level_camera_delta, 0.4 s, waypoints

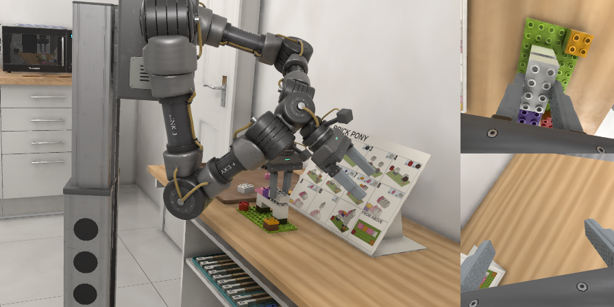R 308 314 1123, 76 63 -17, -36 19 -91, 110. L 176 475 1505, 0 100 0, -89 0 -45, 30. Base. Camera 566, 2 24 97, 100 -7 0

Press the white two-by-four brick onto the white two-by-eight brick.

R501500501 L500505500500500500470
